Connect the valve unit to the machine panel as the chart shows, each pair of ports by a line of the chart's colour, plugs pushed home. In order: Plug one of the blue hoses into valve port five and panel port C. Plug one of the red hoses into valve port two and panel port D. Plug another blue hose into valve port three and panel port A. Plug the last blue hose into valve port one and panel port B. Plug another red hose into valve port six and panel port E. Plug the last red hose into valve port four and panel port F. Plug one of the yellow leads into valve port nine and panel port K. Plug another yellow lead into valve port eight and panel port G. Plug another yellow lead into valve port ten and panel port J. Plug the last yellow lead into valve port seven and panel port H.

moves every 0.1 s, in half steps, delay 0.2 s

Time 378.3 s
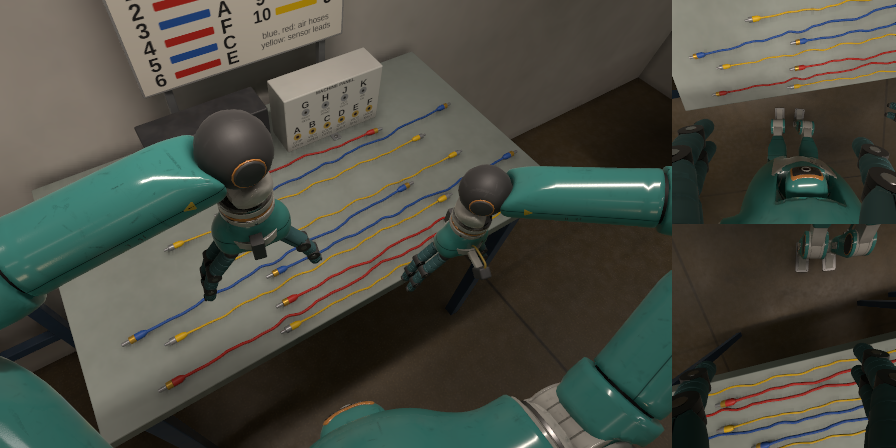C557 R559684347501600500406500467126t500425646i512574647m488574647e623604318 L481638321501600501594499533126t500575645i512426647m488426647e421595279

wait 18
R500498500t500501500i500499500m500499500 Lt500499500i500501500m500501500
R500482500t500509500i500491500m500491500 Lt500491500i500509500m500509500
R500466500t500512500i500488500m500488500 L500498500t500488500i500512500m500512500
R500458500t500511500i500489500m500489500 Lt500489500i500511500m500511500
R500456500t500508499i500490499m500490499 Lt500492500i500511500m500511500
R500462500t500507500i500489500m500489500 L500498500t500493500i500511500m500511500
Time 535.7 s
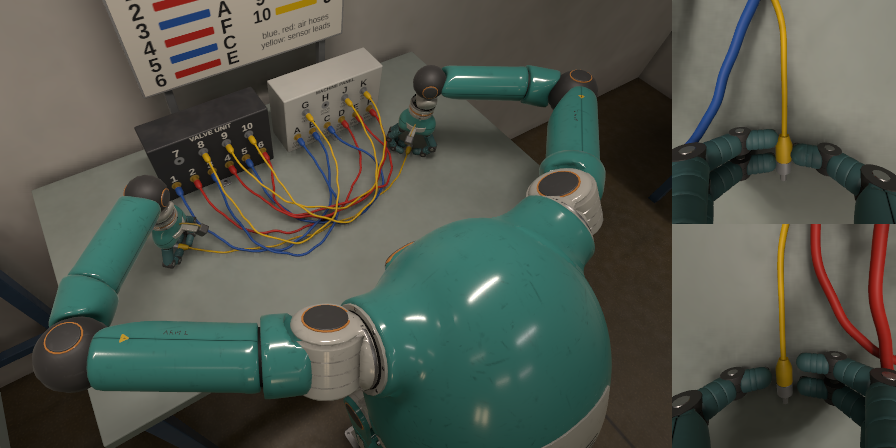C557 R555719453496600505405495531020t500481629i512518631m488519631e631656438 L422718376498599513483513402010t500514628i512487631m488487631e422648295

Re496548495 Lt500491495i500508495m500508495
Re496550492 Lt500492496
Rt500501501i500497500m500497500e493552493 Lt500491496i500508496m500509496
R503506500t500505500i500494500m500495500 Li500508497e500494503
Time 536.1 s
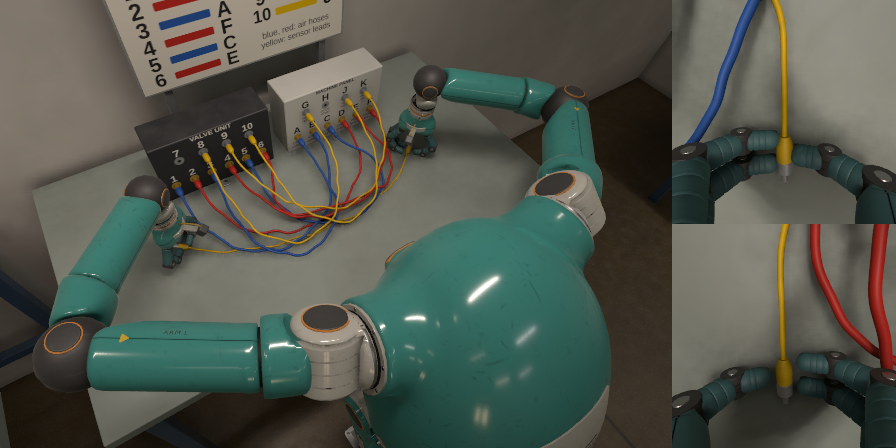C557 R555719453496600505405495532021t500481630i512518631m488519631e631666437 L422718376499599513482513402008t500514627i512489629m488488630e422649295

R503508500m500495500e498518496
R499508502i500494500m500495500 Lt500492497
R500508500t500503501i500495500m500495500
Rt500497501i500500501m500497500
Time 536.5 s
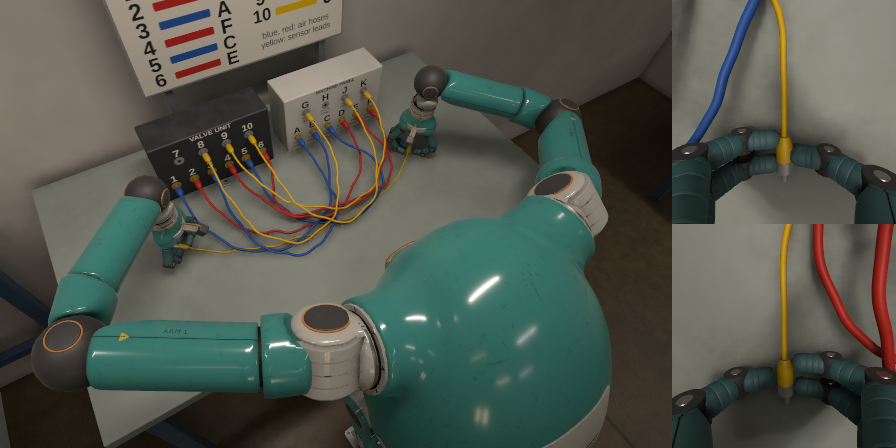C557 R555719453496600505405494532013t500484629i512514631m488515631e630673436 L422718376499599513482513402007t500513627i512489630m488489630e422648295

Rt500501499i500498499m500498498
Rt500505496i500495497m500495496
Rt500509495i500493496m500492495
Rm500493496 L503496495497498500500
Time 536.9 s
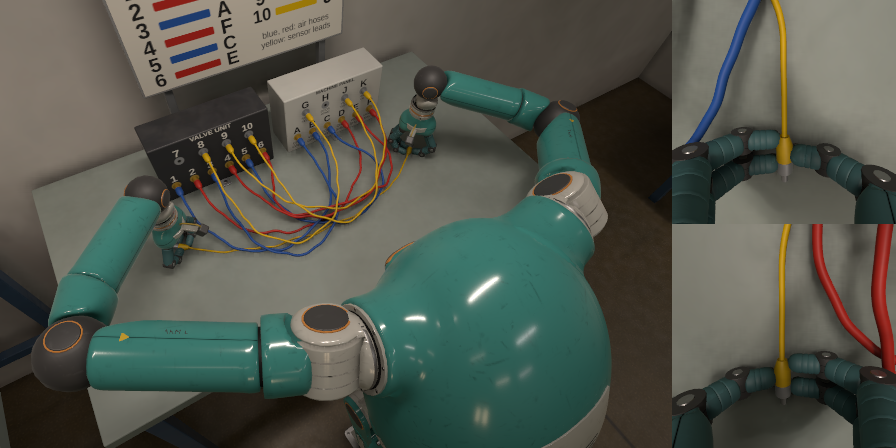C557 R555719453496600505405494532010t500485628i512511630m488512631e630673436 L422718376499599513483513402007t500513627i512489630m488489630e422648295

Rt500509496i500492497m500492497 L509486484497494500500
R505494493498504499500 L515480472497484500500t500490496i500509496m500509496
R513482482498510499500 L523478457497476500500
R525476468501518498500t500509496m500492496 L532484441496472499500
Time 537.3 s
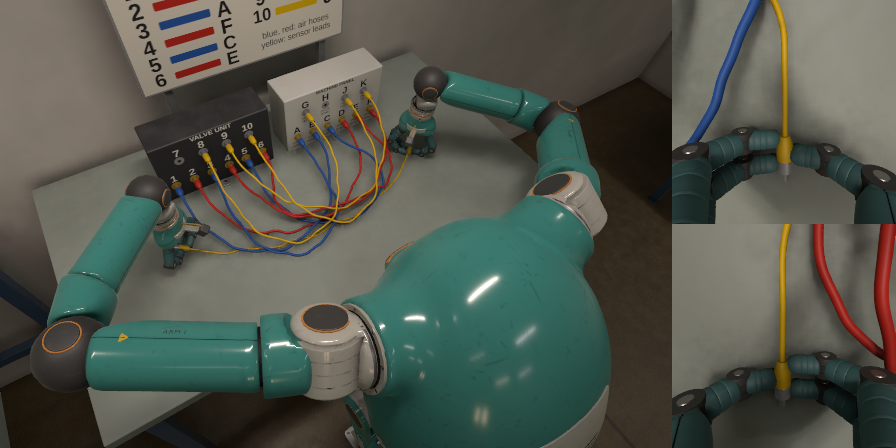C557 R555719453496600505405494532007t500486627i512510629m488511629e630674436 L423717375498599512484512402007t500513628i512489630m488489630e422647294

R540476454501526498500e539472491 L540490426496470499500
R554484440500530497500e558452484 L543494418496470499500
R566492431498532499500 L544496416494472498500
R572496426498532499500 L544496414494470498500
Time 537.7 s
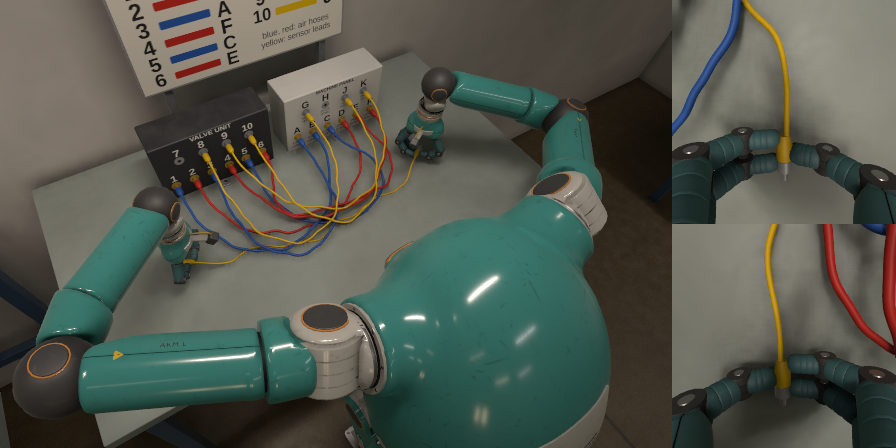C557 R560715446498600506410495544007t500486628i512510630m488511630e636670434 L430713362496600509505509401007t500513629i512489631m488489631e424641284

R572496426498530499500 L543496418494472498500
R555492443498524499500 L531492439494478498500
R531490466497516498500e528474481 L518488464497486498500t500490494i500510495m500510495
R518488481497510498500e515484489 L509486480498492499500
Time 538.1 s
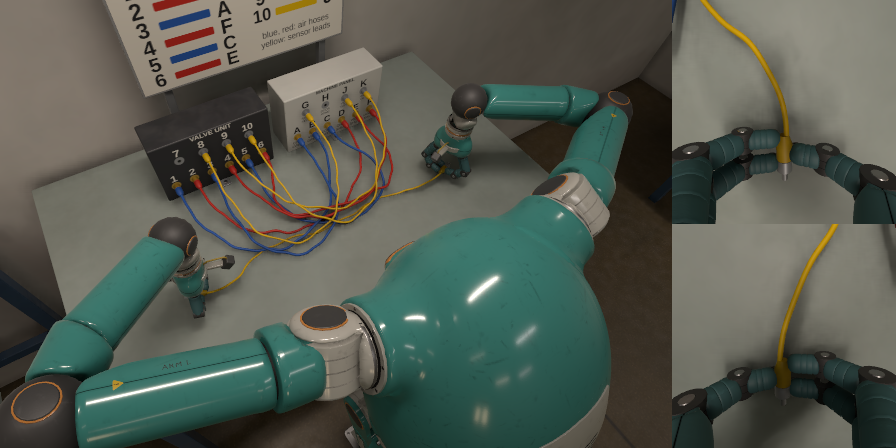C557 R576714430499600505423496564007t500487628i512510630m488511630e651659427 L439712344495600504527506404006t500513629i512489631m488489631e430632271

R519488484498508499500e518474486 L510486483498492499500
R518488481500508500500e519472484 L509486480497492498500
R515486479500506500500e511532491 L509484480498492499500
R518480481498510499500e502602494 L508480481498490499500
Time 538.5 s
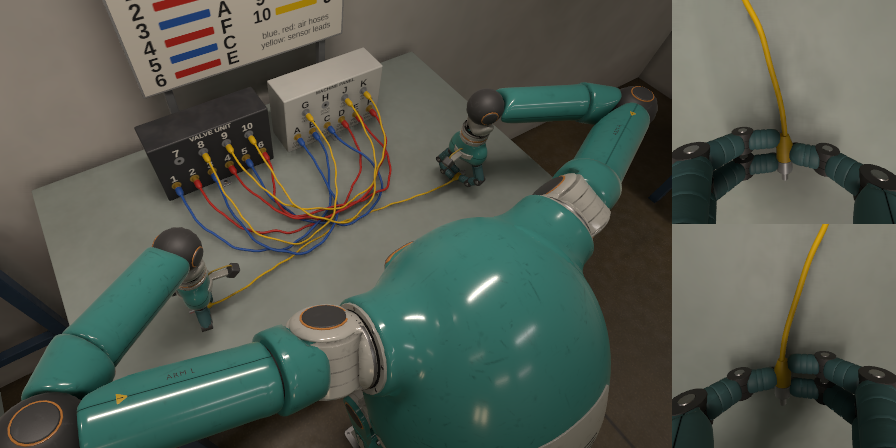C557 R582711424501600504430498572007t500487628i512510630m488511630e656652423 L443710337495600502535504407006t500513629i512489631m488489631e433627266

R519452487498514499500e498566499 L506452487498490499500
R512420494498510499500e502458501 L503424495497494500500
R499414502500490497500e495408507 L499426502498510499500
R486420512498472499500e486424510 L492434511498528499500
